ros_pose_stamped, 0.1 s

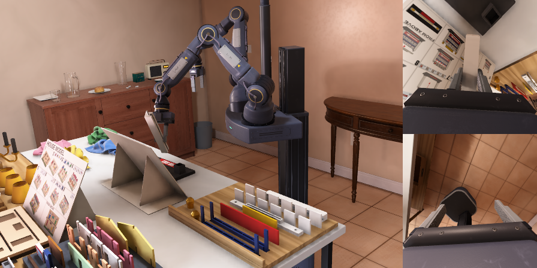R 270 -412 297, 0 0 -100, -52 -85 0, 110. L 533 245 205, 14 37 -92, -93 36 0, 30. Base. Camera 558 1956 737, -12 -95 -29, -99 14 -7
right_pose: {position: {x: 0.2695, y: -0.4124, z: 0.2970}, orientation: {x: 0.962, y: -0.273, z: 0.000, w: 0.001}}
right_gripper: {position: 0.1100}
left_pose: {position: {x: 0.5332, y: 0.2450, z: 0.2047}, orientation: {x: -0.553, y: 0.809, z: 0.113, w: 0.166}}
left_gripper: {position: 0.0295}
base: {forward: 0.0000, left: 0.0000, turn_left: 0.000}

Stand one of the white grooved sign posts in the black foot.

right_pose: {position: {x: 0.2696, y: -0.4127, z: 0.2968}, orientation: {x: 0.962, y: -0.273, z: 0.001, w: 0.000}}
left_pose: {position: {x: 0.5514, y: 0.1919, z: 0.2074}, orientation: {x: -0.494, y: 0.828, z: 0.135, w: 0.229}}
left_gripper: {position: 0.0000}
base: {forward: 0.0000, left: -0.0001, turn_left: -0.001}
